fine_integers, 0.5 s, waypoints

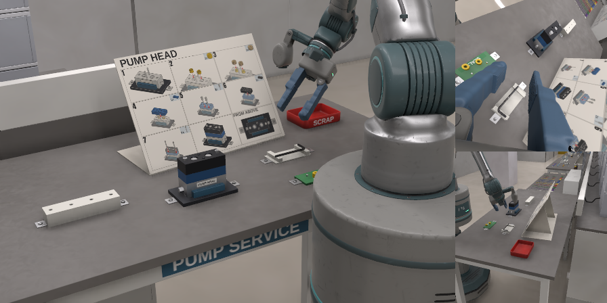R 546 19 153, -23 66 -71, 75 59 31, 45. Base. Camera -852 577 675, 88 -26 -39, -30 -95 -3
54557,1855,15292,-9651,-23267,-7761,4480,0,0,0

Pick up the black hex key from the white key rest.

58263,-2058,6892,-12667,-18099,-10308,4480,4,-3,-3
